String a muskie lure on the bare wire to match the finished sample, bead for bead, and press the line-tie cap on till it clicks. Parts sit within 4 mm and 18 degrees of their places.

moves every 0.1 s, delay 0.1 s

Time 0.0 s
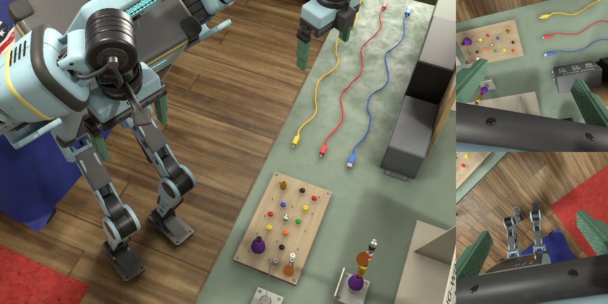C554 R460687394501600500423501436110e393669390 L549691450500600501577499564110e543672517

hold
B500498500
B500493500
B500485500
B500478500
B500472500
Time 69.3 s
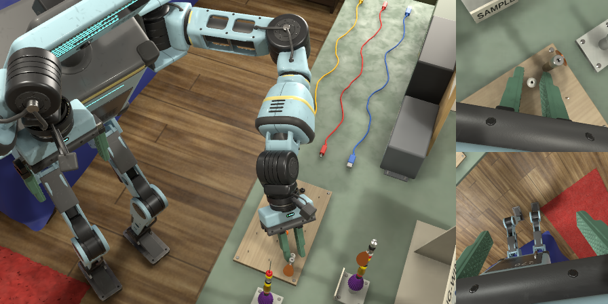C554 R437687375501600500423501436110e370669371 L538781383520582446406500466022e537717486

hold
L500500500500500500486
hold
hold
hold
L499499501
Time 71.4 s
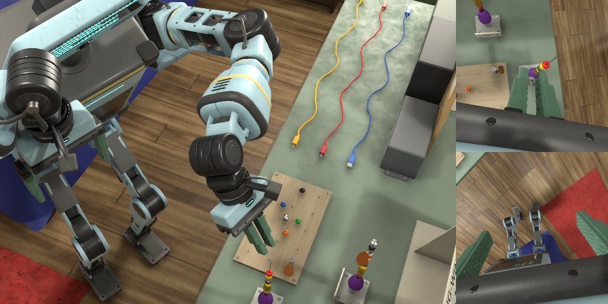C554 R437687375500600500423501436110e370669371 L519732364542582462433500426011e513692460

L502484487499497500500
L502491493
L501497497
hold
hold
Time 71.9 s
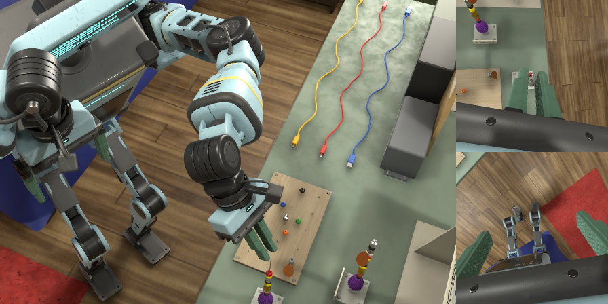C554 R437687375501600500423501436110e370669371 L519724358544582463436500423011e506691454

L503501497
L507502493
L506505493
L503506496
L501506499
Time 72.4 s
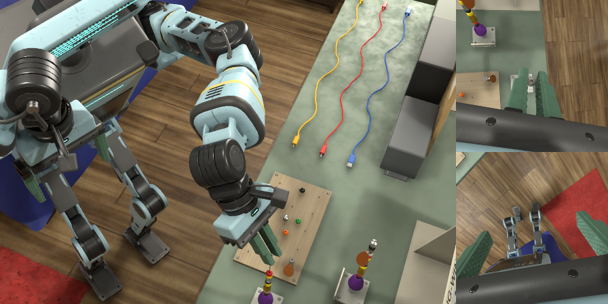C554 R437687375501600500423501436110e370669371 L521725356544582463436500423011e505692452

L500508500
L501516500
L501523500
L500525500
L500520500
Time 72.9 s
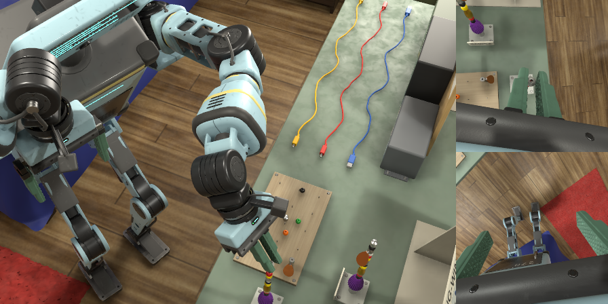C554 R437687375501600500423501436110e370669371 L521733356544582463436500423011e507695452

L500511500
hold
L500500500
hold
L500500500500500500511
hold
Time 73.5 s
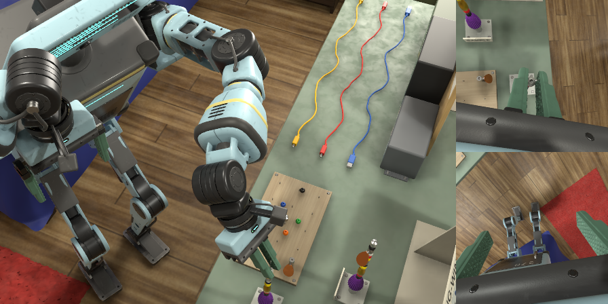C554 R437687375501600500423501436110e370669371 L521738356544582463436500423011e508697452

hold
hold
L499499501
L494497506500501500500
L488495513500502500500
